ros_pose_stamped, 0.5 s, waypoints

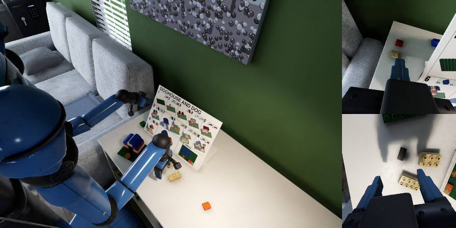R 419 -141 72, 0 0 -100, 94 34 0, 73. L 619 230 147, 76 8 -65, 11 -99 0, 0. Base. Camera 126 -548 978, 45 53 -72, 76 -65 0
right_pose: {position: {x: 0.4194, y: -0.1411, z: 0.0718}, orientation: {x: -0.575, y: -0.818, z: 0.000, w: 0.000}}
right_gripper: {position: 0.0735}
left_pose: {position: {x: 0.6195, y: 0.2300, z: 0.1469}, orientation: {x: -0.906, y: -0.050, z: -0.419, w: 0.021}}
left_gripper: {position: 0.0000}
base: {forward: 0.0000, left: 0.0000, turn_left: 0.000}

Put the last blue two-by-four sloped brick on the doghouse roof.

right_pose: {position: {x: 0.4184, y: -0.1410, z: 0.0725}, orientation: {x: -0.575, y: -0.818, z: -0.002, w: -0.001}}
left_pose: {position: {x: 0.6265, y: 0.2269, z: 0.1362}, orientation: {x: -0.906, y: -0.048, z: -0.420, w: 0.022}}
base: {forward: 0.0001, left: 0.0001, turn_left: 0.000}
